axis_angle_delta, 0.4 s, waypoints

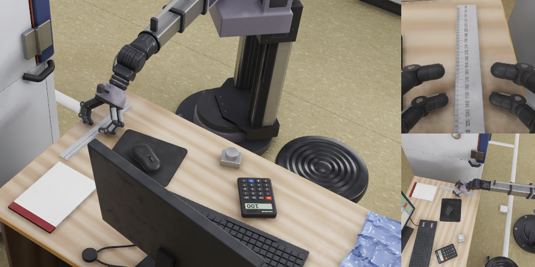R 667 682 15, 54 50 -68, 68 -73 0, 46, tips 18 -31 131, 18 31 130, -18 31 130, -18 -31 130. Camera 779 2150 1437, -21 -69 -70, -97 22 8

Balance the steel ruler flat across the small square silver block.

position: 0.0 0.0 0.0; rotation: -0.85 0.53 -0.02 0.3; gripper: 4.4; thumb: 0.0 0.1 0.0; index: 0.0 -0.2 0.0; middle: 0.0 -0.2 0.2; ring: 0.0 0.2 0.1
